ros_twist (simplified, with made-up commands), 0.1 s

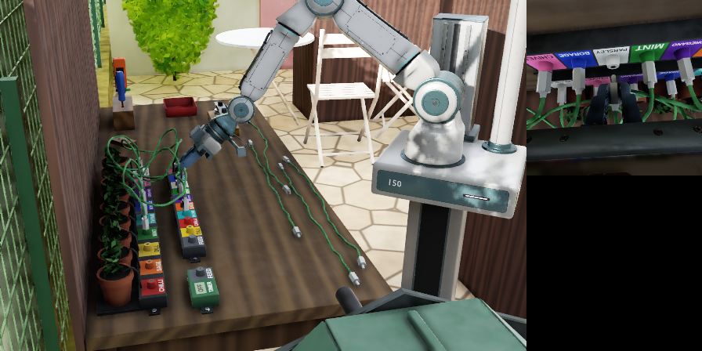R 338 -603 79, 47 -58 -66, 78 62 1, 15. Base. Camera 1598 255 699, -83 -40 -39, -44 90 0

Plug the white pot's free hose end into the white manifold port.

twist: {linear: {x: -0.004, y: 0.007, z: -0.021}, angular: {x: -0.05, y: 0.08, z: 0.00}}
gripper: {position: 0.000}
cmd_vel: {linear: {x: 0.000, y: 0.000}, angular: {z: 0.00}}
